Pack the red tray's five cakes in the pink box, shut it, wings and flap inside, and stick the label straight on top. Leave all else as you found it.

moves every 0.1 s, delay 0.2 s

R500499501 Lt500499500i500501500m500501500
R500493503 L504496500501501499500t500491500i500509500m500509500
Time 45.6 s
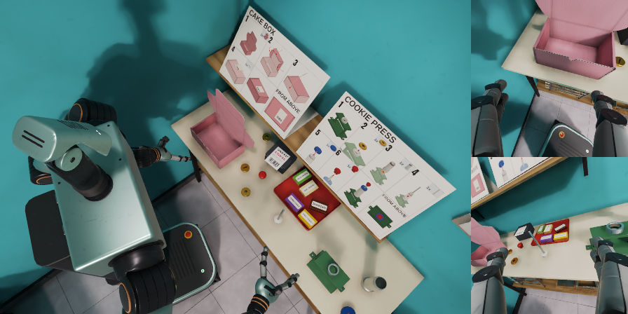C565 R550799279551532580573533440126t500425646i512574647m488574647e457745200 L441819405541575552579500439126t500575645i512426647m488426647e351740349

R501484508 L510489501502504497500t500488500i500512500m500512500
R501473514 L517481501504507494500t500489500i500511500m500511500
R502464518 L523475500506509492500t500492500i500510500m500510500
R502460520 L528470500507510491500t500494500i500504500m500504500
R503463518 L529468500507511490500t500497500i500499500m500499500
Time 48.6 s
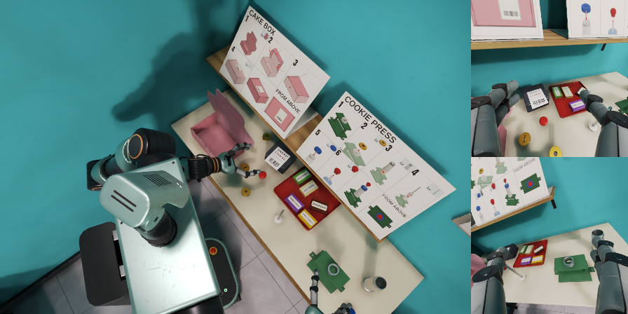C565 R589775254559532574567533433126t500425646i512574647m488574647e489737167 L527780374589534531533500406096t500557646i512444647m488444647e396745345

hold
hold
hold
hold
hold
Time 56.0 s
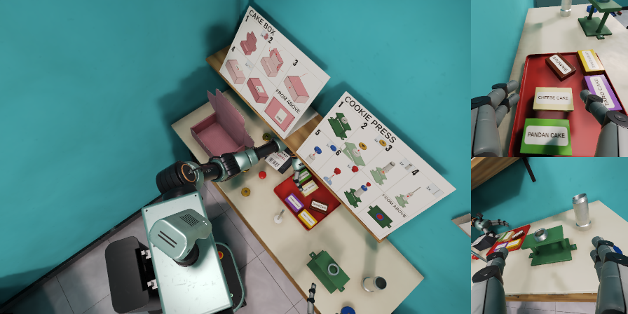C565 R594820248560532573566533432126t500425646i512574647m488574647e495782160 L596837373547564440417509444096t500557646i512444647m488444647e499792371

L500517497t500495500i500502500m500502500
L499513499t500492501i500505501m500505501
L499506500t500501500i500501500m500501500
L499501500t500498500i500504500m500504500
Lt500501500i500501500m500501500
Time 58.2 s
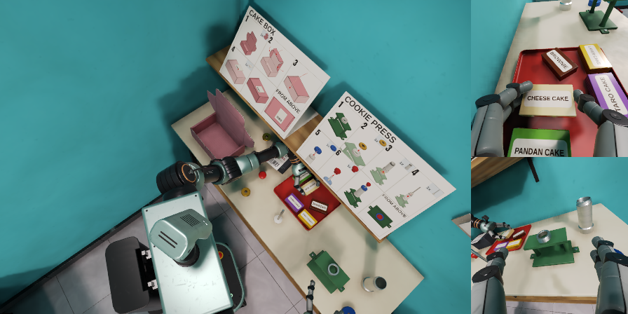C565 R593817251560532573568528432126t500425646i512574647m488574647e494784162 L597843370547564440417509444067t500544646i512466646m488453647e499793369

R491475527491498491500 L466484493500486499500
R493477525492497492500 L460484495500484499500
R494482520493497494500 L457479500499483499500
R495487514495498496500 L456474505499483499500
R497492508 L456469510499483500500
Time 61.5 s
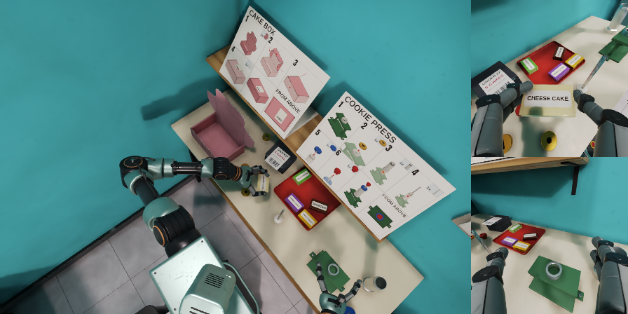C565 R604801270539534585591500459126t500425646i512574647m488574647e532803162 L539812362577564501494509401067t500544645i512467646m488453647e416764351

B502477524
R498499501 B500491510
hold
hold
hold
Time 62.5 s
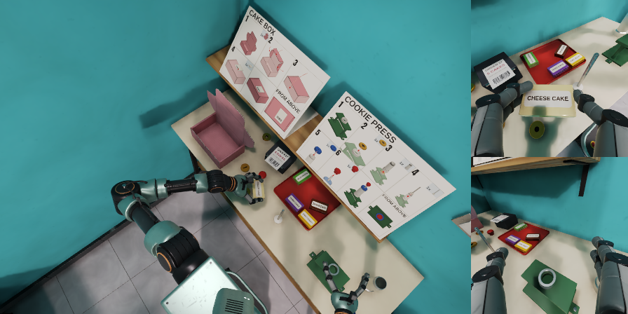C565 R610801273529534589595500470126t500425646i512574647m488574647e552802156 L534812356576564510505509401067t500544645i512467646m488453647e413764330

L496501509500498500500
L494504520500495500500
L490506531500492500500
L487507540500491500500
L484508544500490500500
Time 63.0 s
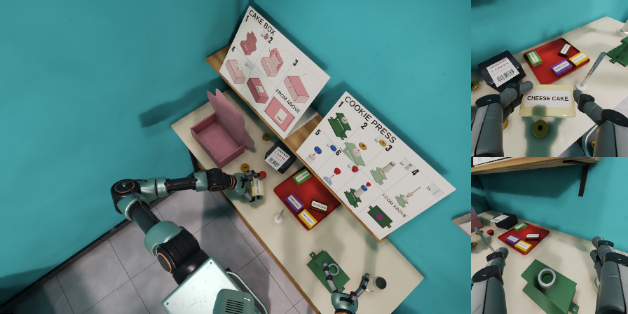C565 R610801273529534589595500470126t500425646i512574647m488574647e552802156 L533813360576564512509509401067t500544645i512467646m488453647e413763331

L482507546501489500500
L480506546501488500500
L480505544500488500500
L478504544500488500500
L477504545501489500500
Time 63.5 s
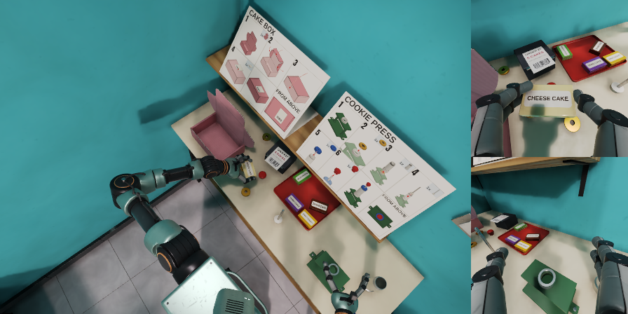C565 R610801273529534589595500470126t500425646i512574647m488574647e552802156 L524818384572564526527509404067t500544645i512467646m488453647e414757334

L476503544501489500500
L476503543500489500500
L476502543501489500500
L477502541501489500500
L478502537500490500500
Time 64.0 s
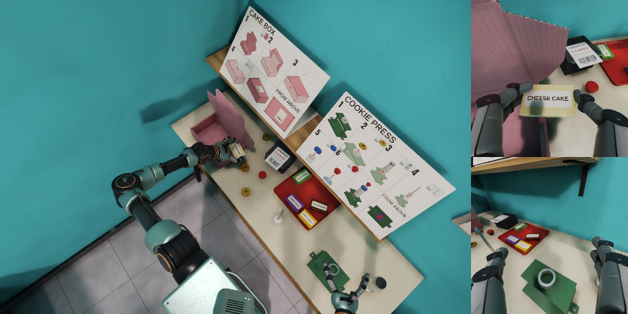C565 R610801273529535589595500470126t500425646i512574647m488574647e552802156 L511820409565564540546508412067t500544645i512467646m488453647e415760335

L480501532500491500500
L486500523501493501500
L490499516501495501500
L495499507
hold
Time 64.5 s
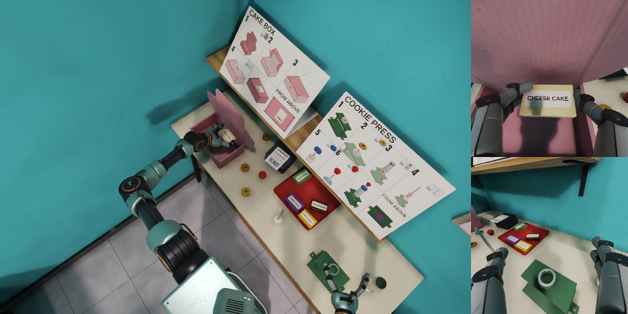C565 R610801273529535589595500470126t500425646i512574647m488574647e552802156 L500822428558564551560508421067t500544645i512467646m488453647e420766335

hold
hold
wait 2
L500497498
hold
hold
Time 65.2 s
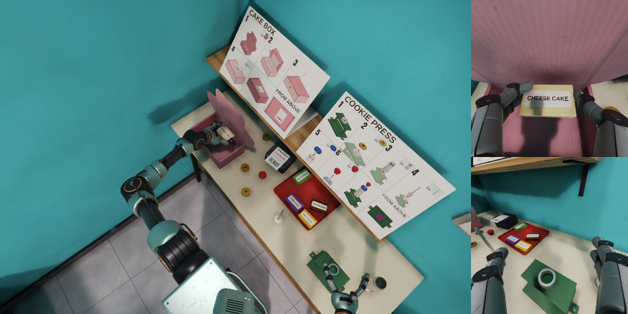C565 R610801273529535589595500470126t500425646i512574647m488574647e552802156 L499822430556564552562509422067t500544645i512467646m488453647e421767335

hold
L501507500
L502517501
L503526502
L502532503
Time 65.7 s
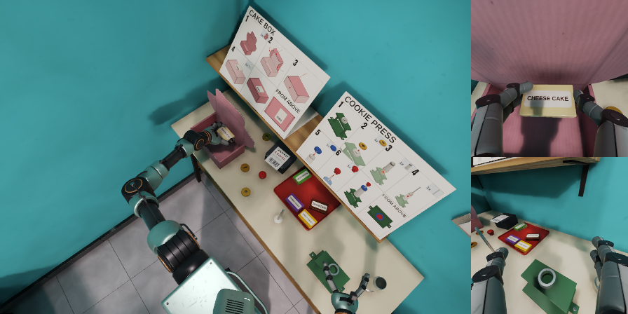C565 R610801273529534589595500470126t500425646i512574647m488574647e552802156 L499824430556564552562509422067t500544645i512467646m488453647e422768335

L502533503
L503530503
L502523502
L501518500t500492499m500512499
L500513499t500497500m500504500
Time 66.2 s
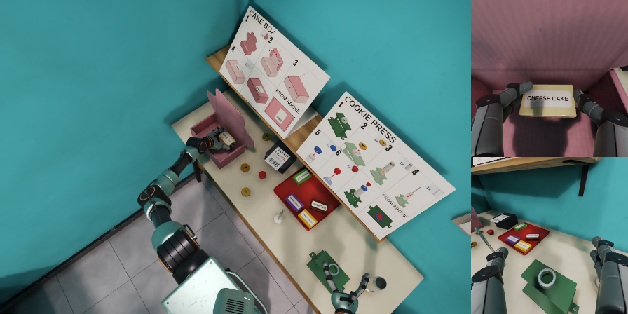C565 R610801273529535589595500470126t500425646i512574647m488574647e552802156 L500841432557564552562509422067t500544645i512467646m488453647e433782332

L500510499t500501500i500499500m500499500
L499505499t500502500i500497500m500498500
L499501499t500503500i500496500m500497500
Lt500504500i500495500m500496500
Lt500508500i500484500m500493500
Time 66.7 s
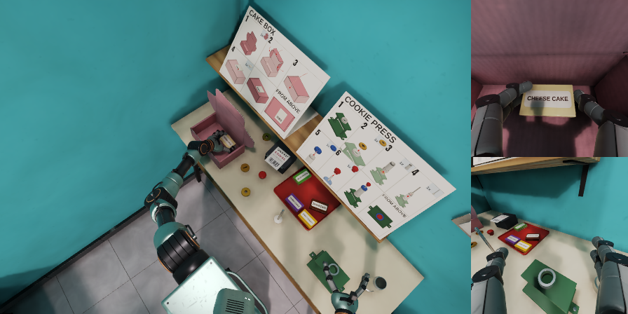C565 R610801273529534589595500470126t500425646i512574647m488574647e552802156 L500847432557564552562509422071t500546645i512465646m488450647e438786332

Lt500505500m500496500
Lt500503500i500489500m500501500
hold
L500496499
L500486499
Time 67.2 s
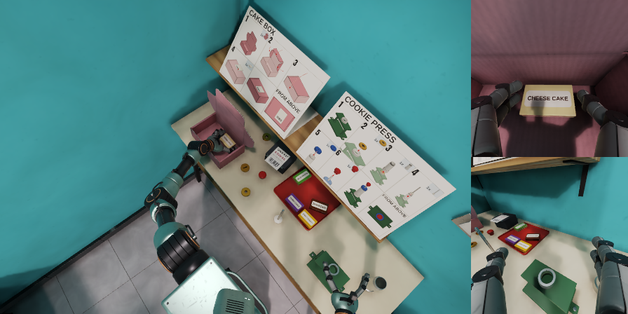C565 R610801273529534589595500470126t500425646i512574647m488574647e552802156 L500847432556564552562509422088t500553646i512449646m488446647e438786332

L499474498
L496461496
L496453492t500492500i500506500m500505500
L502457480500501501500i500511500m500512500
L510466468499501501500t500494500i500506500
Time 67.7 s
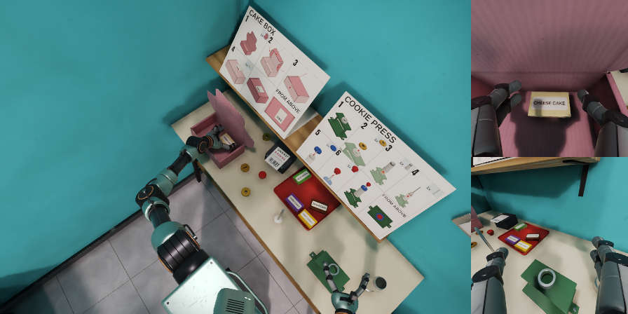C565 R610801273528534589595500470126t500425646i512574647m488574647e552802156 L499835432556564552562509422087t500553646i512449646m488448647e431780333

L520479458498500502500t500494500i500505500m500505500
L527490454498500503500t500504500i500501500
L531494457498500503500t500501500i500505500m500503500
L534494458498501503500t500500499i500503500m500502500
L536492461499501503500t500496500
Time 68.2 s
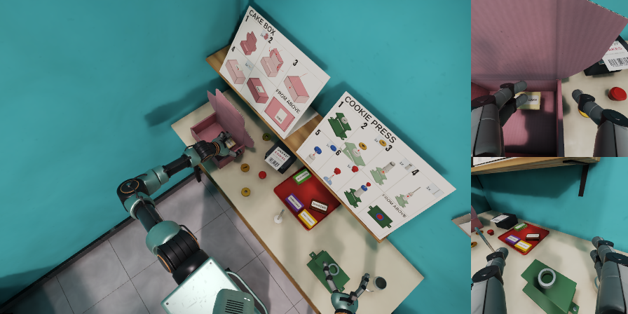C565 R610801273529534589595500470126t500425646i512574647m488574647e552802156 L509823413554568551561510421071t500546646i512457646m488458647e418767333

L537492465499500503500t500499500
L542492466498501503500t500496500i500504500m500504500
L544493469498501503500t500497500i500500501m500501500
L545495472499501503500t500495500i500503500m500503500
L546497475499501504500t500499500i500498500m500499500
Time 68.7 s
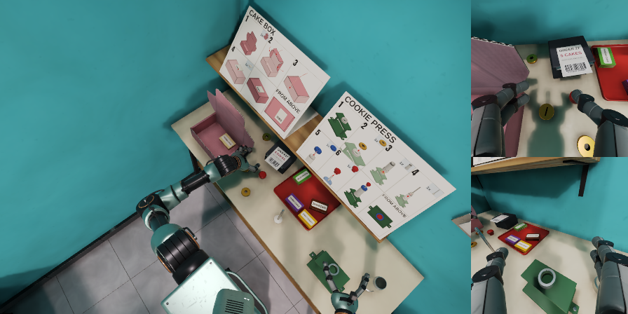C565 R610801273529535589595500470126t500425646i512574647m488574647e552802156 L530820394550572548560511420064t500543645i512461646m488461647e431787326

L548500478498501504500i500499500
L549503480498501504500
L549508484499501503500
L549513488499501503500
L548519492499501504500
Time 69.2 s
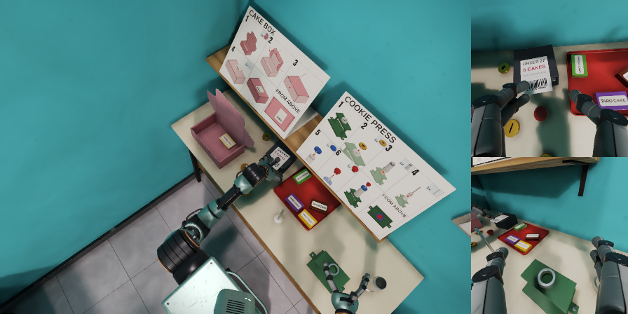C565 R610801273529534589595500470126t500425646i512574647m488574647e552802156 L556820383546577545557513419063t500541645i512461647m488461647e469805311

L545522496499500503500
L539523499499500503500
L530521501
L521516501500500501500
L513511501
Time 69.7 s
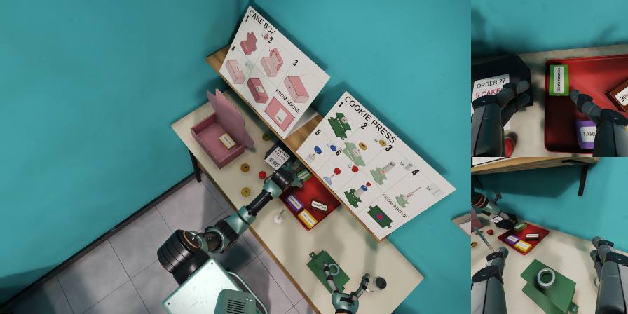C565 R610801273529534589595500470126t500425646i512574647m488574647e552802156 L580831381541581542556515418063t500541645i512460647m488461647e497802304

L506504500
L501501500500500500500
hold
hold
hold
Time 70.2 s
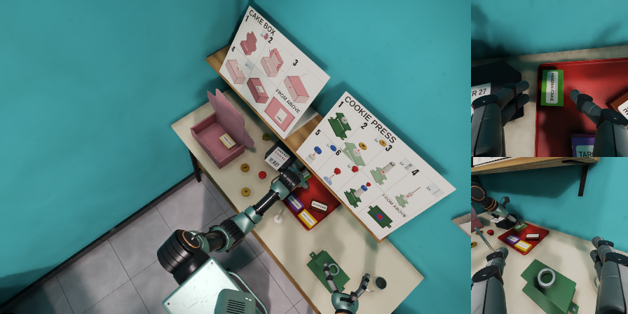C565 R610801272529534589595500470126t500425646i512574647m488574647e552802156 L586836381540581543555515418063t500541645i512460647m488461647e502799305

hold
L498499500
L497500501
hold
L499499500
hold
Lt500499500i500501500m500501500
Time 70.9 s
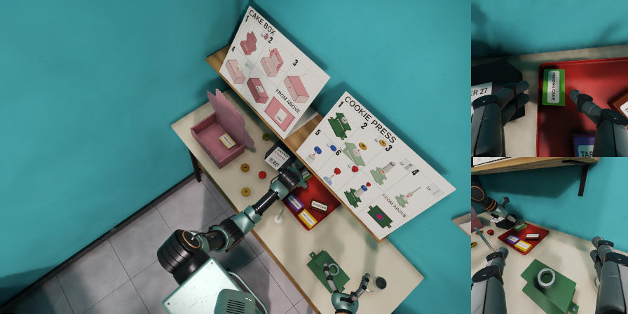C565 R610801273529534589595500470126t500425646i512574647m488574647e552802156 L585836382540581543555515418063t500541645i512460647m488461647e502799305

L501504501t500498500i500502500m500502500
L505511503501500500500t500494500i500505500m500505500
L506516504t500498500i500502500m500502500
L504518503t500494499i500505499m500505499
L501518502t500498500i500502500m500501500
L499515500501500500500t500494499i500504499m500504499
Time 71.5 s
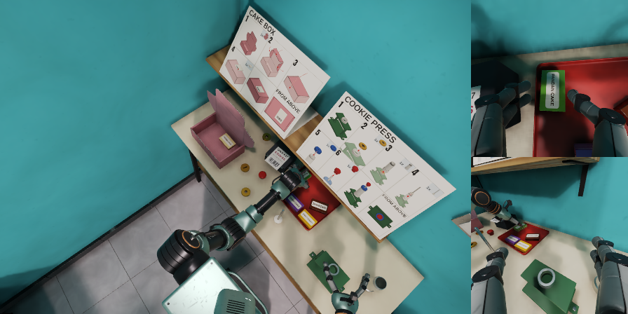C565 R610801273529534589595500470126t500425646i512574647m488574647e552802156 L587842383540581543555516418056t500537645i512464647m488464647e503798306

L499509499t500501500i500500501m500500501
Li500499500
Lm500499500
L499499500t500500501i500501500m500501500
Lt500491501i500510500m500510500
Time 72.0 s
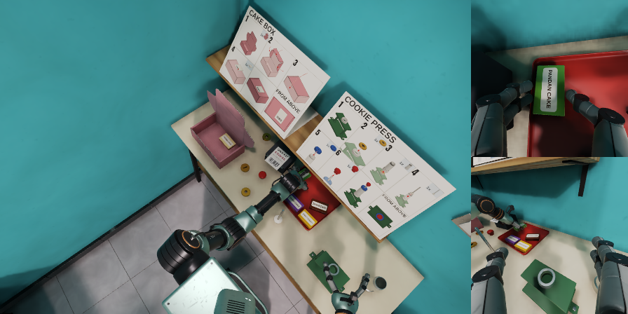C565 R610801272529534589595500470126t500425646i512574647m488574647e552802156 L587847384540580544555517418052t500535645i512465647m488466647e503798306

Lt500498500i500502500m500502500
Lt500494499i500504499m500505499
Lt500492498i500505499m500508498
Lt500490498i500506499m500509498
Lt500490498i500507499m500512498
Li500506499m500514498
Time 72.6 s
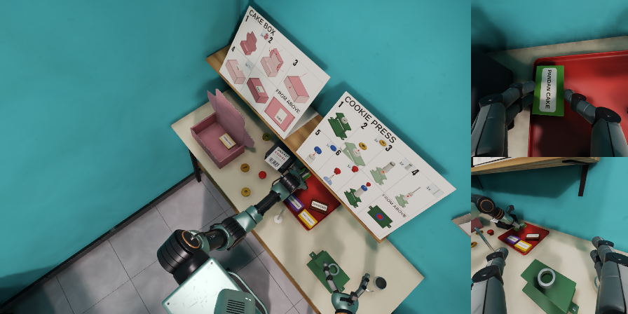C565 R610801273528534589595500470126t500425646i512574647m488574647e552802156 L587847384540580544555517418042t500530645i512472646m488468647e503798306

Lt500490497m500515497
Li500502500
Lt500492498i500499500
Lt500494499i500498501m500513498
hold
Lt500493498m500514497
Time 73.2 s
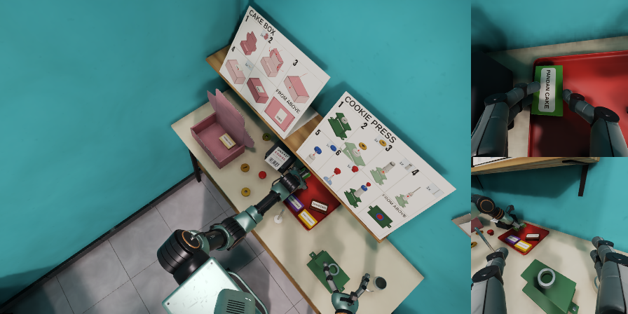C565 R610801273529534589595500470126t500425646i512574647m488574647e552802156 L587847384540580544555517418037t500528645i512478645m488468647e503798306

L500500499t500491498i500500501
Lt500490498i500501500m500515497
Lt500490497
Li500502499m500516496
hold
L500497500m500515497
L499487499
L497476499
L487467498t500495499i500499501m500513498
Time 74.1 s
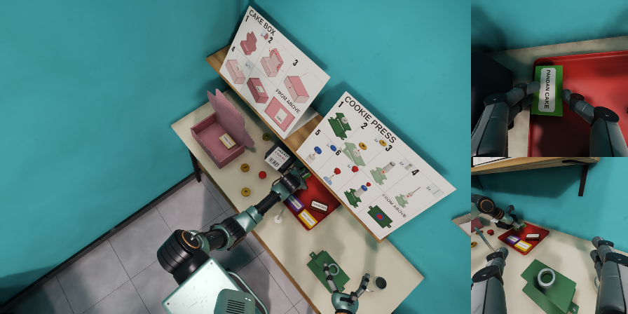C565 R610801273528534589595500470126t500425646i512574647m488574647e552802156 L588847384540581544555517418037t500527645i512478645m488468647e504798306

L475464496499500500500t500498500i500497501m500510498
L464466495t500497500m500511498
L457472495t500494499i500499500
L452477498499499500500t500491498i500501500
L450481501t500490498i500502500m500511498
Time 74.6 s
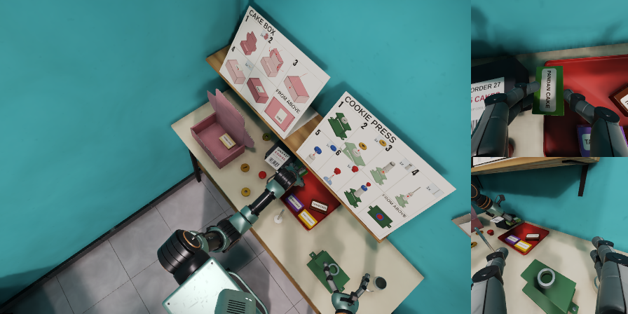C565 R610801272528534590595500470126t500425646i512574647m488574647e552802156 L578831382540581543555516418039t500530646i512477646m488469647e497801304

L448484505499499501500t500489497i500503499
L447488508t500489497i500503499m500513497
L448492512499499501500
L448494515
L449496518500499501500t500493499i500498501m500511498
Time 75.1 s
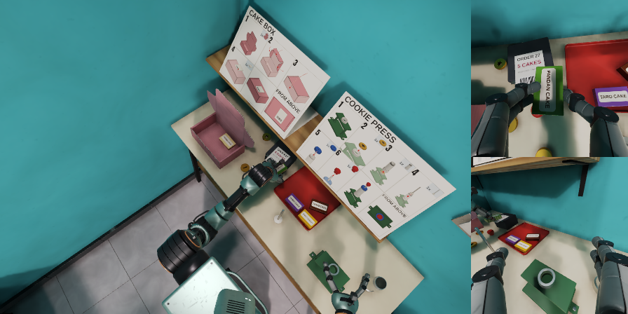C565 R610801273528534589595500470126t500425646i512574647m488574647e552802156 L552822382539581543556516419037t500528646i512479645m488469647e473805310

L451498521500499501500t500497499i500496501m500509498
L452499524t500496499
L453499526500499500500
L455500529500498500500
L458500531
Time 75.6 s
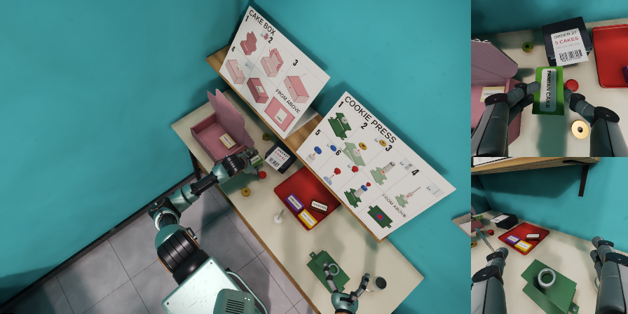C565 R610801273528534589595500470126t500425646i512574647m488574647e552802156 L525821392537582543557516420039t500530646i512477646m488469647e438790326

L460500533
L462500535501499500500
L464500537
L465499539501499500500
L467499540
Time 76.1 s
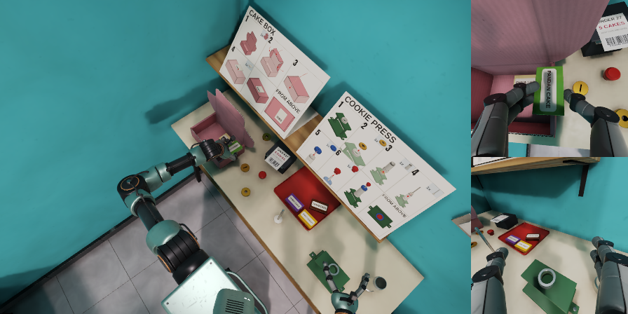C565 R610801273528534589595500470126t500425646i512574647m488574647e552802156 L502822409536582544559516421040t500530646i512477646m488469647e418762336

L470499540501499499500
L473499537
L478499530t500494499
L484500522502500500500t500493498i500501500m500509498
L489499514t500494499i500499500m500508499
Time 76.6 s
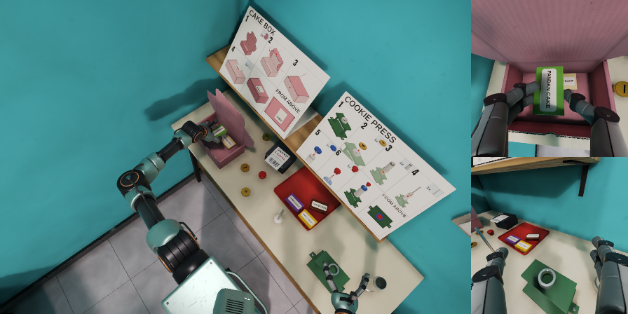C565 R610801273529534589595500470126t500425646i512574647m488574647e552802156 L485822431537581545561516422040t500530646i512477646m488469647e421761339

L495498506
L498498501t500495499
hold
hold
hold
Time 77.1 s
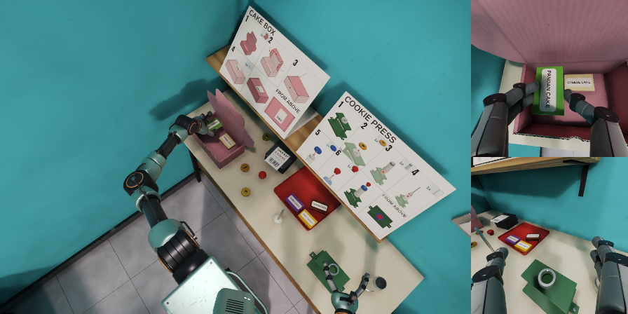C565 R610801273529534589595500470126t500425646i512574647m488574647e552802156 L480822438537581546560517422040t500529646i512476646m488469647e424764340

hold
L500498498
L500497498
hold
L500497498
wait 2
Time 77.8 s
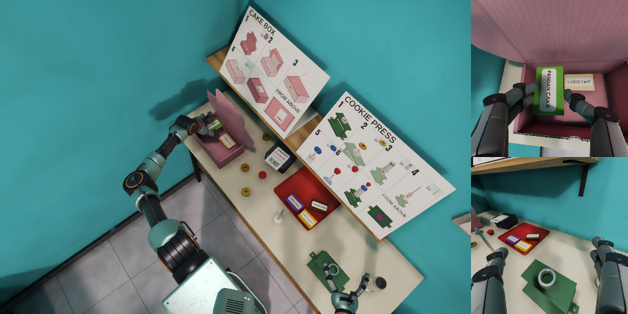C565 R610801273529534589595500470126t500425646i512574647m488574647e552802156 L480822438537581546560517422040t500530646i512476646m488469647e424764340

L501507500
L502517501
L504527501
L504532502
L505533501
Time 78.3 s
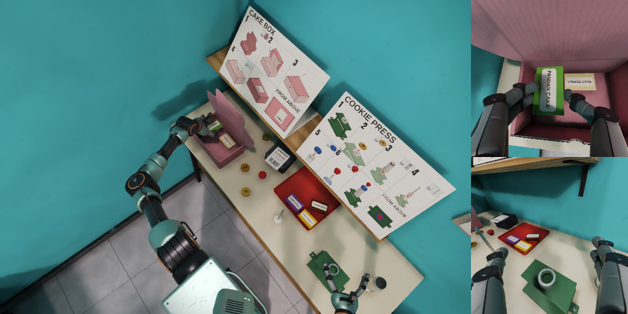C565 R610801273529534589595500470126t500425646i512574647m488574647e552802156 L480826438537581546560517422040t500530646i512476646m488469647e426767340

L504530501
L503523500t500494498i500501500m500509498
L501517499t500495499m500507499
L500513499500499500500t500498500m500502500
L500511499t500501500i500499500m500499500
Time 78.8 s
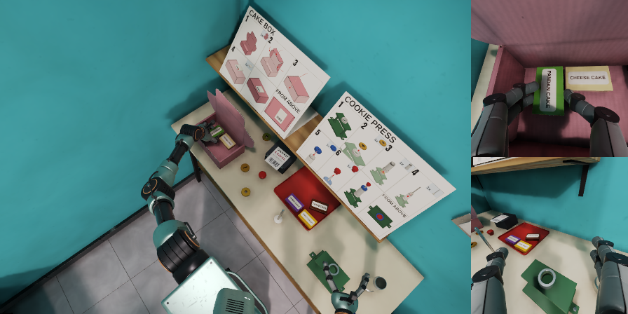C565 R610801273529535589595500470126t500425646i512574647m488574647e552802156 L482842440537581546560517422040t500529646i512476646m488469647e437778339

Lt500503500i500497500m500498500
L501505500t500504500i500495500m500497500
Lt500505500i500494500m500496500
Lt500506500i500490501
Lt500504500m500498499
